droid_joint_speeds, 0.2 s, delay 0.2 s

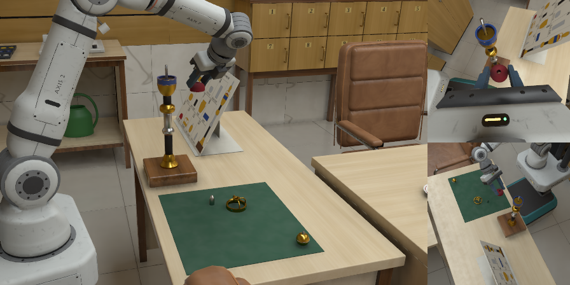R joints -6 19 93 45 79 69, 547 204 328, -16 68 -71, 97 23 0, 40. Torso joints 381. Camera 20 -939 651, 42 83 -37, 89 -45 1

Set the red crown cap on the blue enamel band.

[-0.34, -0.23, -0.04, 0.02, -0.12, 0.52, 0.72, 0.000]
